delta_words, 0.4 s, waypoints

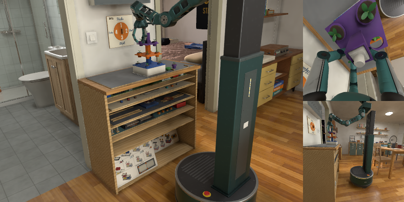R -85 240 1810, -4 100 5, -34 3 -94, 33, tips 0 -25 152, 20 12 152, -23 13 152. Base. Camera 1307, -2 37 93, 100 4 0

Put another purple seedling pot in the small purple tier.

R right 0 tipaway 0 open 2t500499500i501501500m499501500 B500500500
